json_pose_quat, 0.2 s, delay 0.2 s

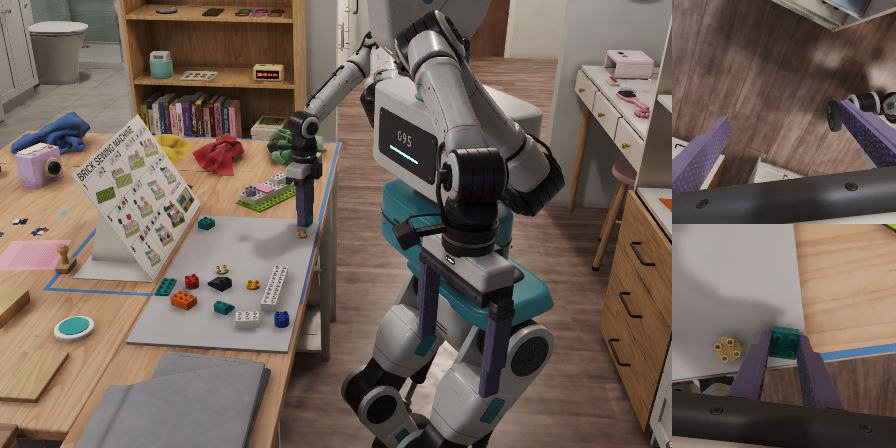R 149 -464 28, 0 0 -100, -75 -66 0, 30. L 355 471 287, 0 0 -100, 0 -100 0, 128. Base. Camera 838 1064 861, -41 -79 -45, -89 45 1
{"right": {"position": [0.149, -0.464, 0.028], "rotation": [0.000, 0.910, -0.414, -0.001], "gripper": 0.030}, "left": {"position": [0.355, 0.471, 0.287], "rotation": [0.001, -1.000, 0.001, 0.000], "gripper": 0.128}, "base": [0.000, 0.000, 0.000]}

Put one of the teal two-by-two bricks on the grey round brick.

{"right": {"position": [0.157, -0.483, 0.051], "rotation": [0.000, 0.907, -0.421, 0.000], "gripper": 0.020}}
